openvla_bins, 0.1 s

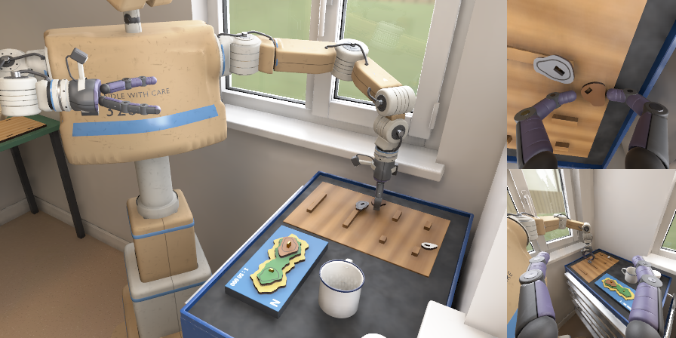R -203 -148 792, 97 -6 25, 24 54 -81, 126, tips 0 -74 146, 0 74 147. L 352 99 1141, 0 87 49, 32 -46 83, 42, tips 0 30 130, 0 -29 130. Base. Camera 649, 0 -87 -49

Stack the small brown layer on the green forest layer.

128 128 128 128 128 128 255 128 128 128 128 128 128 128 128 128 128 128 128 66 128 127 128 128 129 128 128 128 128
